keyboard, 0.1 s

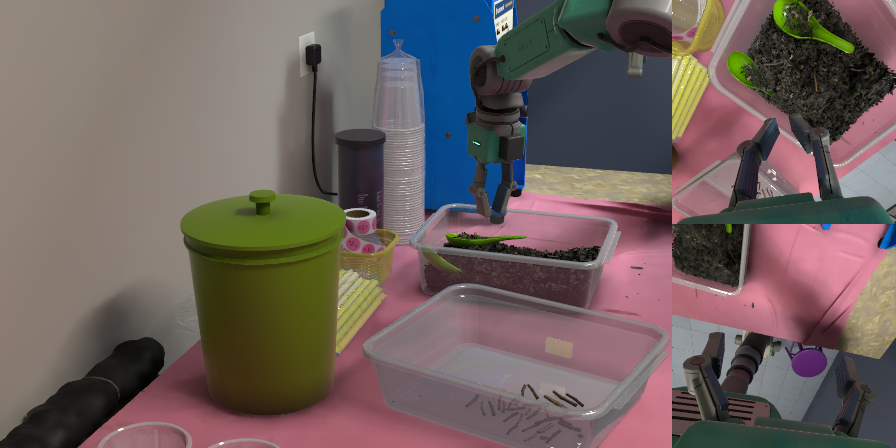R 505 327 1729, 0 100 0, 32 0 95, 116. L 229 492 1499, -3 100 5, 87 0 49, 16. Base. Camera 645, -1 32 95, 100 2 0

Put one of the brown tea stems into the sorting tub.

L> d11 f11 w12 i1 e1
